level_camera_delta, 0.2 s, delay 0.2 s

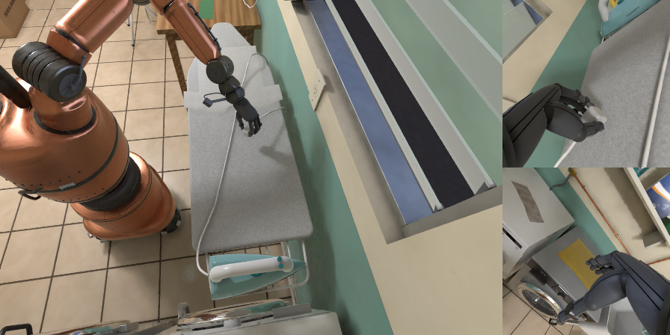R -520 394 35, 0 100 0, 15 0 -99, 81, tips 13 -10 103, 18 89 104, 3 90 105, -11 90 102. L 15 682 509, 8 99 -11, -76 13 63, 23, tips 15 -20 105, 19 -56 105, 4 -56 105, -10 -55 102. Camera 1628, 4 88 47, 100 -4 0

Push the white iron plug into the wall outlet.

R500500500 L516485506477477488485t503460479i497526489m500513494r500505498
